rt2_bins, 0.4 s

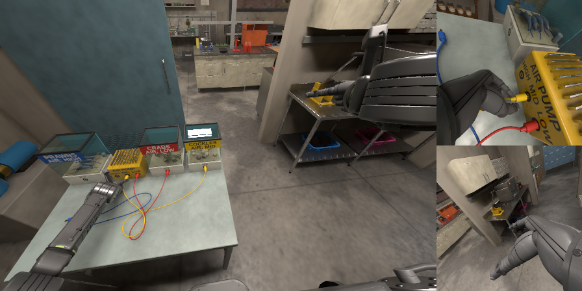R 444 -319 530, 87 16 -47, 13 -99 -10, 81, tips 13 -10 103, 18 89 104, 3 90 105, -11 90 102, -24 88 86. L 610 408 42, 77 -32 -55, 0 -87 50, 8, tips 13 -25 104, 13 -55 106, 6 -36 56, -8 -35 49, -18 -34 44. Base. Camera 134 -11 683, 72 -10 -68, -13 -99 0

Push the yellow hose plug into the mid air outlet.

0 129 128 128 128 128 128 0 128 128 128 128 128 128 128 128 128 128 128 128 128 128 128 128 128 128 128 128 128 243 128 125 128 128 132 128 128 127 131 128 129 133 129 129 131 128 128 128
